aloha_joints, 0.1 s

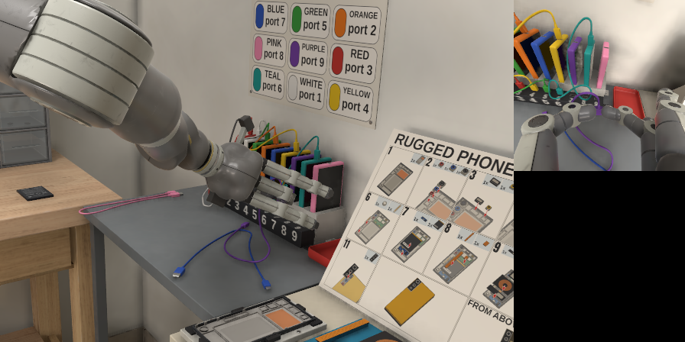R joints 90 98 60 120 16 -60 13, 631 -274 112, 81 -29 -51, -29 -95 10, 7, tips 0 -17 158, 30 106 172, 0 13 161, -30 94 177. Torso joints 918. Base. Camera -263 -810 473, 80 53 -29, 56 -83 4
[1.565, 1.716, 1.045, 2.093, 0.275, -1.053, 0.231, 0.05, 0.000, -0.017, 0.158, 0.030, 0.106, 0.172, 0.000, 0.013, 0.161, -0.030, 0.094, 0.177, 0.918, 0.000, 0.000, 0.000]

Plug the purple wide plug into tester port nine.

[1.503, 1.824, 1.097, 2.039, 0.282, -1.242, 0.307, 0.00, 0.000, -0.005, 0.151, 0.030, 0.108, 0.171, 0.000, -0.005, 0.150, -0.030, 0.094, 0.176, 0.918, 0.000, 0.000, 0.000]
